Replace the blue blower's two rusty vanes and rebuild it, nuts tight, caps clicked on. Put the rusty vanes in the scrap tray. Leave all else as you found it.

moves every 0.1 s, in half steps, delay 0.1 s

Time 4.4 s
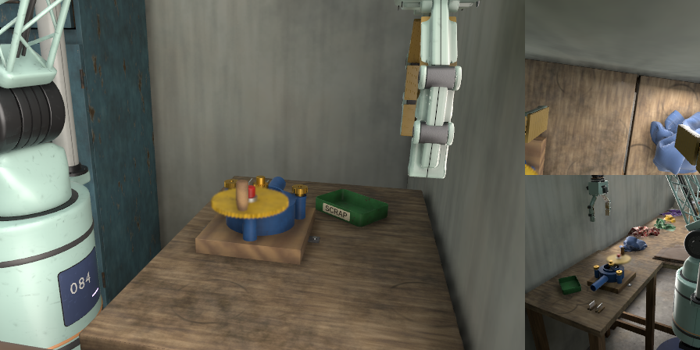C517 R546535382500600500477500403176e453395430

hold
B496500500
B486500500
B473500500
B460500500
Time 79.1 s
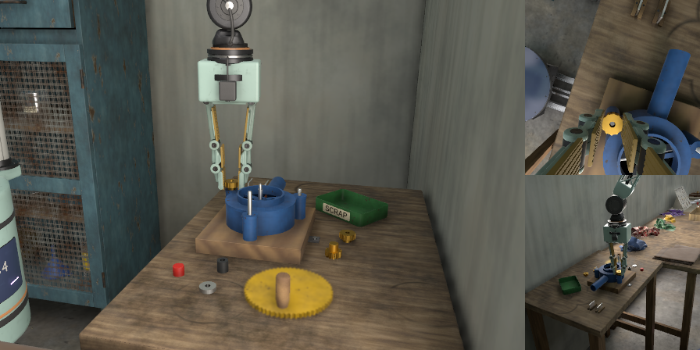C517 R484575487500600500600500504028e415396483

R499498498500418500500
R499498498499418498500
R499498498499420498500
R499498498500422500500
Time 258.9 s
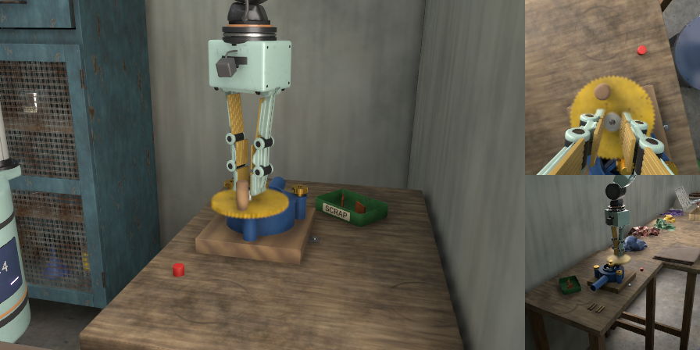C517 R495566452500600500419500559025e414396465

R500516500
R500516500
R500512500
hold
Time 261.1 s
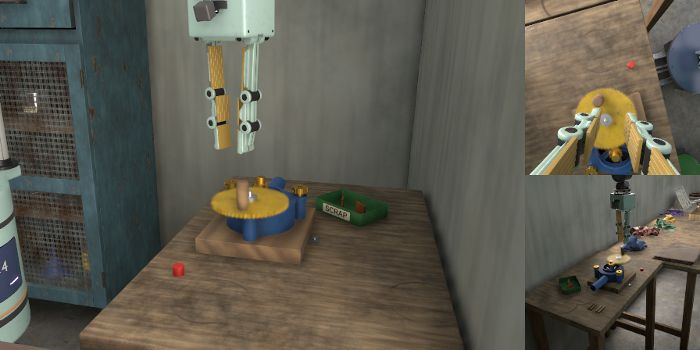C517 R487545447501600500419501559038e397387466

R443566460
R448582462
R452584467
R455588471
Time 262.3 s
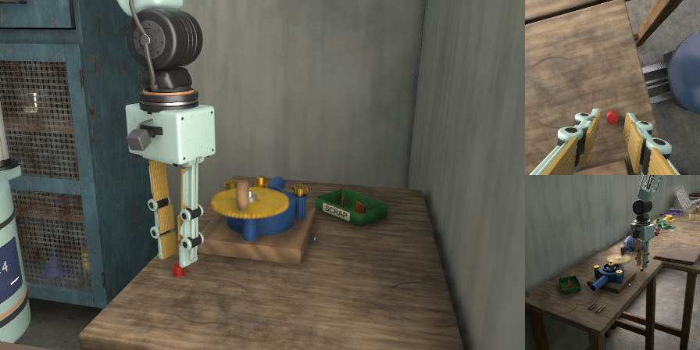C517 R465589432500600500419500559038e416399449

hold
hold
hold
R500516500
R500532500
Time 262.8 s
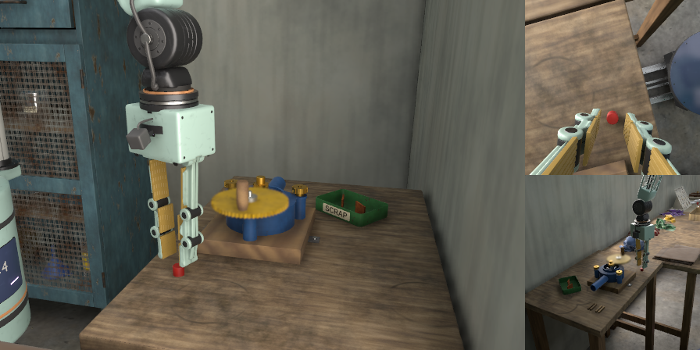C517 R465589432500600500419500559038e415398449

R502534499
R500524500
R500512500
hold
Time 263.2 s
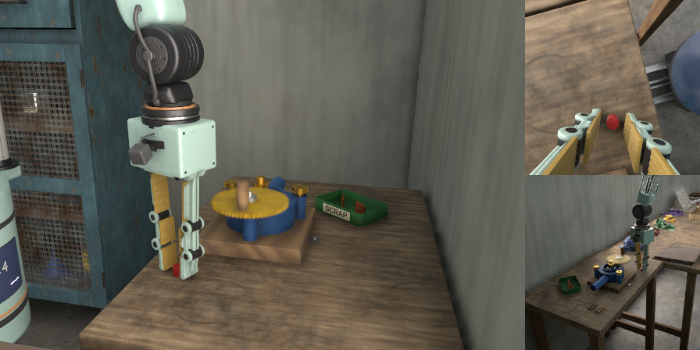C517 R465595432500600500419500559038e421402447

hold
R500500500500500500462
hold
hold
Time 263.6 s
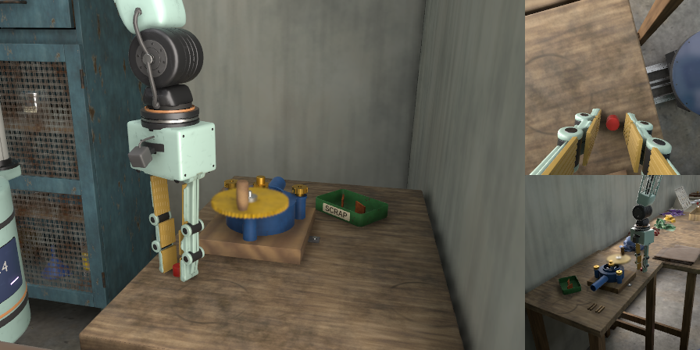C517 R465596432500600500419500559038e421402447

hold
hold
hold
hold
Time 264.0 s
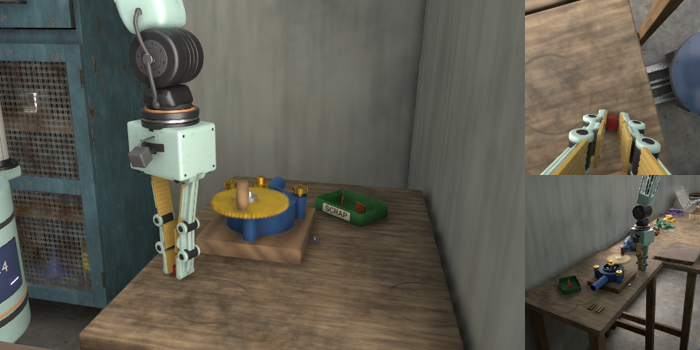C517 R465596432500600500419500559018e421402447

hold
R501478502
R503454503
R511430509
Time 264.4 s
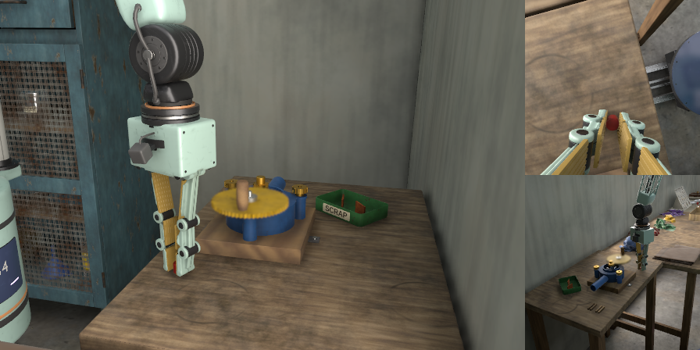C517 R465593432500600500419500559018e420401448

R521418512
R528410520
R535410524
R538412527
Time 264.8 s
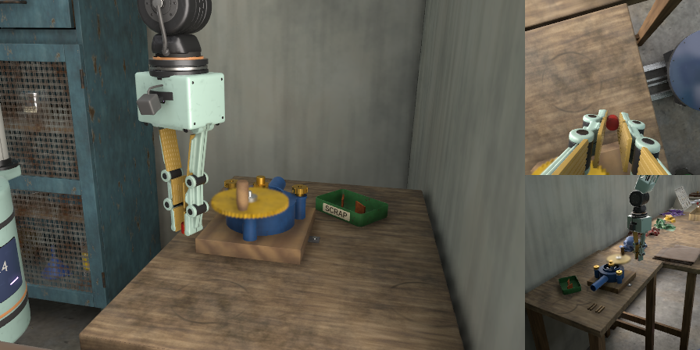C517 R470575435500600500419501559018e408393454

R543414528
R548418531
R551424534
R557434538
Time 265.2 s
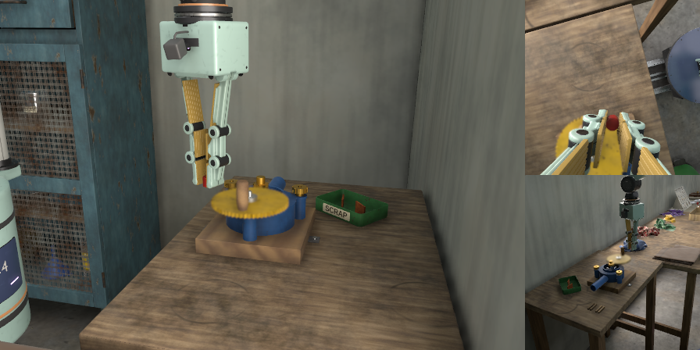C517 R479556441500600499419500559018e399388461

R560450542
R555482539
R547516533
R535554522
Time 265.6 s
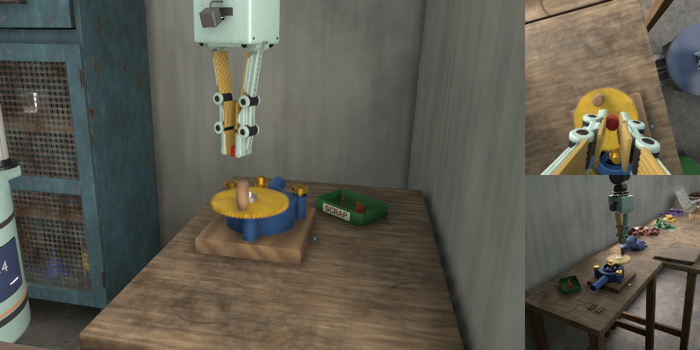C517 R490548450499600499419500559018e400388466

R521574514
R511570507
R503550503
R500524500
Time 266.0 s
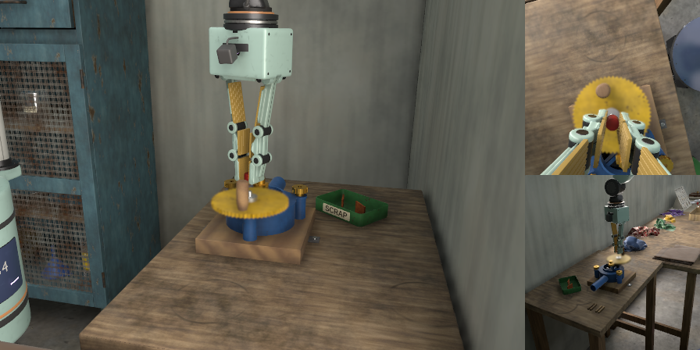C517 R495561452499600500419499559018e411394466

hold
R500500500
hold
R500502500
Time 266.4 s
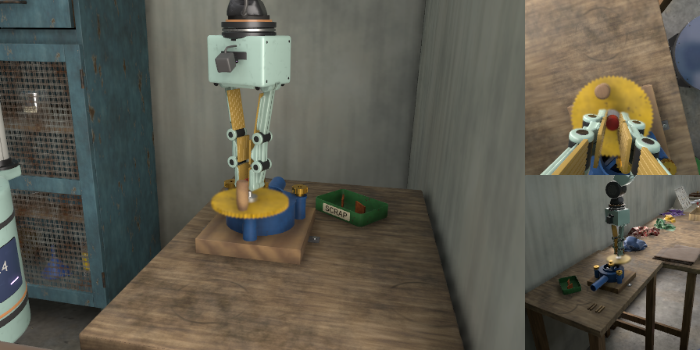C517 R495563452500600500419500559018e413395465

R500504500
R500508500
R500510500
R500512500
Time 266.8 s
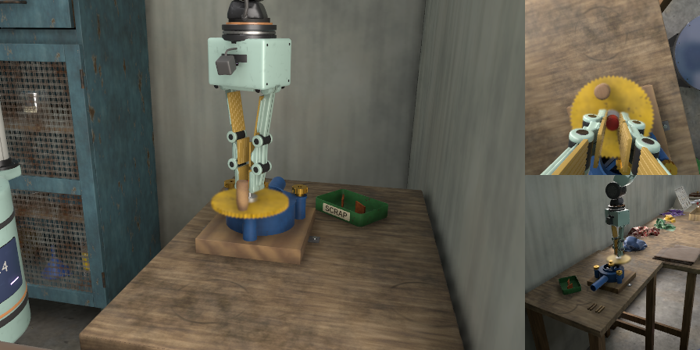C517 R495565452500600500419500559018e414395465

R500512500
R500512500
hold
hold
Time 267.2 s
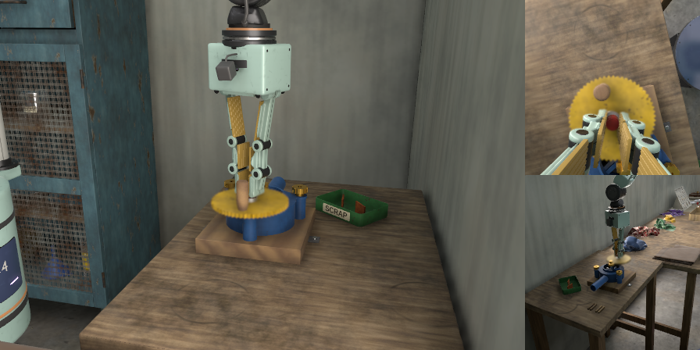C517 R495566452500600500419500559018e415396465

hold
R500512500
R500516500
R500522500
R500526500
R500526500
hold
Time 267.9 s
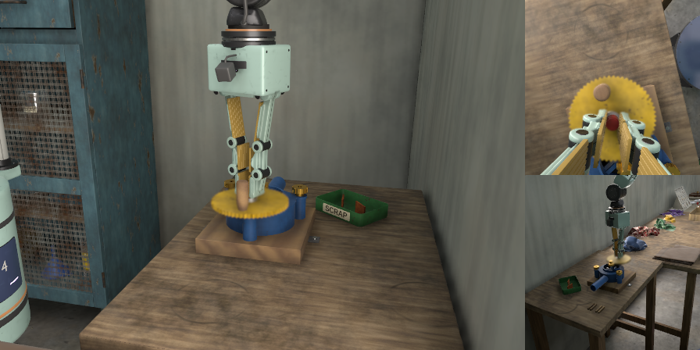C517 R495567452500600500419500559018e415396465

hold
R500516500
R500508500
R500500500
R500496500
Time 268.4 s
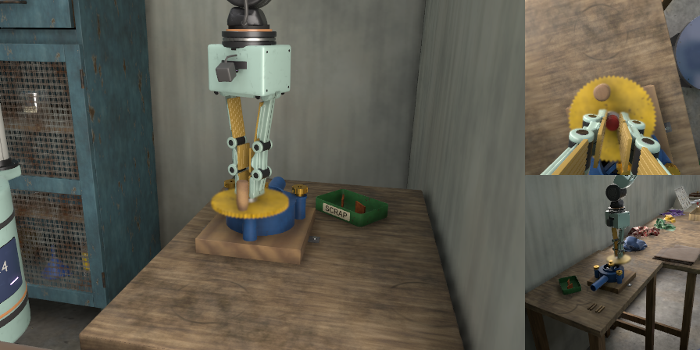C517 R495567452500600500419500559018e415396465

hold
R500494500
hold
hold
R500498500
R500498500500500500520
R500500500
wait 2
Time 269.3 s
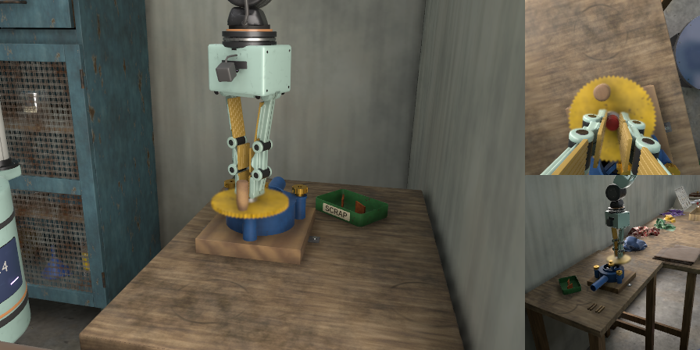C517 R495567452500600500419500559022e415396465

hold
hold
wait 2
R500478500
R500454500500500500540
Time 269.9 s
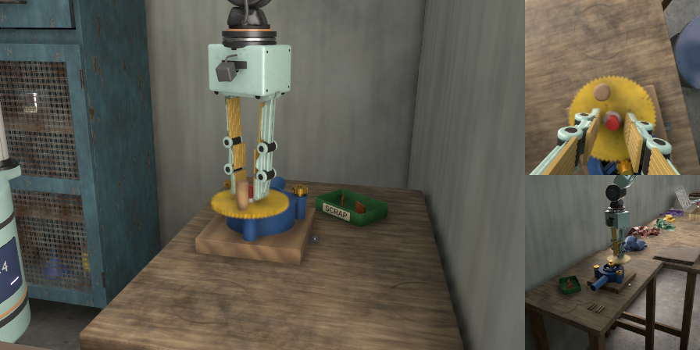C517 R495567452500600500419500559038e415396465

R498430501500500500540
R500422500500500500540
R500416500500500500540
R500420500501500502536
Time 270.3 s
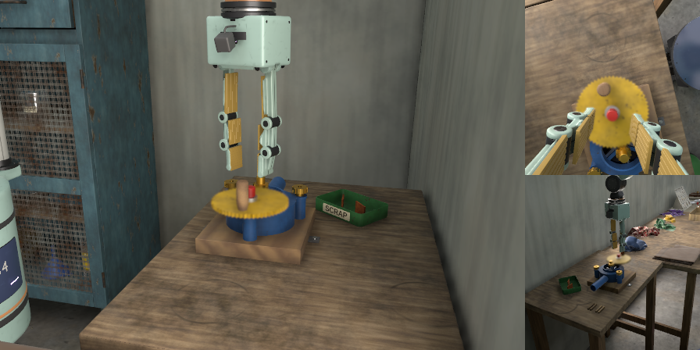C517 R495553452501600500419501559064e406391466

R500434500
R502454499
R500476500
hold
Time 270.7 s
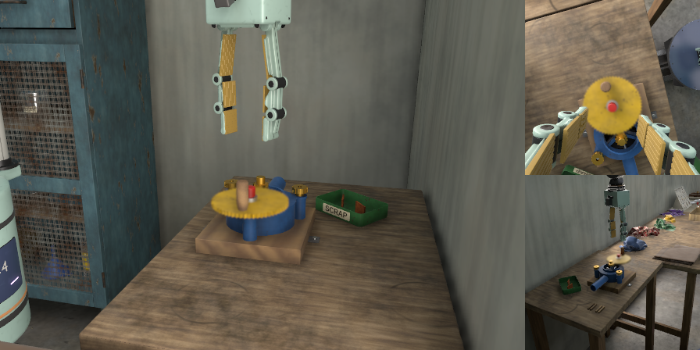C517 R495539452501600500419500559079e398388468

hold
hold
hold
hold
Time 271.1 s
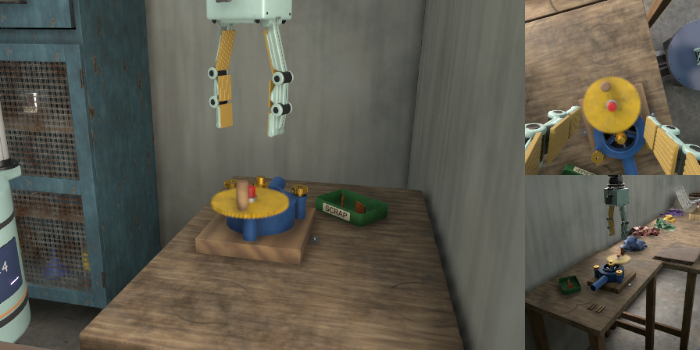C517 R495538452500600500419500559100e398388468

hold
hold
hold
hold
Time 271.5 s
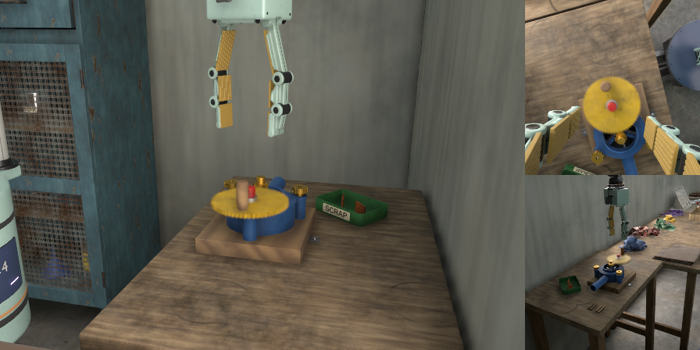C517 R495538452500600500419500559100e398388468

hold
hold
hold
hold
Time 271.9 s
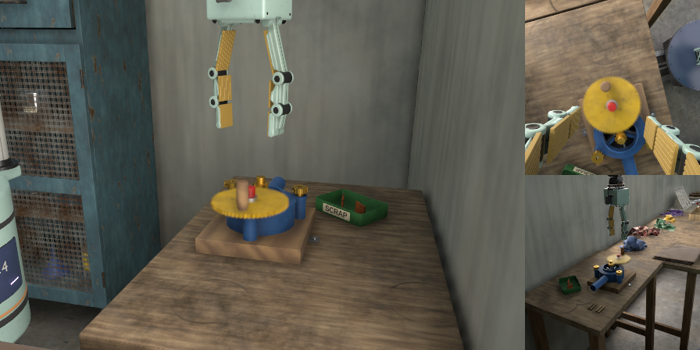C517 R495538452500600500419500559100e398388468

done
